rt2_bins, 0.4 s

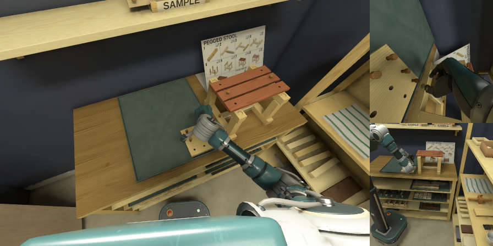R 509 -142 958, 23 -46 -86, 95 31 9, 13, tips 15 27 125, 15 66 125, 6 44 74, -9 40 66, -22 39 60. Base. Head -4 59. Camera 120 -8 1585, 51 -3 -86, -7 -100 0

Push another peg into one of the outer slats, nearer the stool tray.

0 128 129 115 130 126 126 220 128 128 128 128 128 128 128 128 128 128 128 128 128 128 128 128 128 128 128 128
